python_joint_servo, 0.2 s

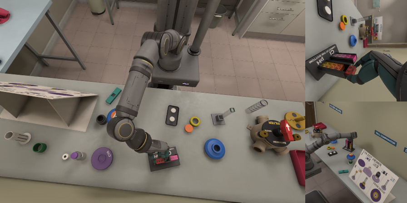R joints 26 48 19 54 37 76 -142, 627 -24 138, 56 17 -81, -29 96 0, 15, tips 14 19 104, 13 56 105, 6 38 53. Torso joints 499. Base. Camera 645 -67 680, -42 -2 -91, -10 99 3
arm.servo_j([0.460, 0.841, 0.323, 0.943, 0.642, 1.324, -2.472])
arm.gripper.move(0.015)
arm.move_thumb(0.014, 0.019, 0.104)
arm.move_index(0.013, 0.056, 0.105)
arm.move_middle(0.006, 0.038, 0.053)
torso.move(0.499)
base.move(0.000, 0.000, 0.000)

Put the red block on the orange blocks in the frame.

arm.servo_j([0.462, 0.847, 0.324, 0.950, 0.642, 1.316, -2.482])
arm.gripper.move(0.000)
arm.move_thumb(0.015, 0.033, 0.101)
arm.move_index(0.015, 0.042, 0.102)
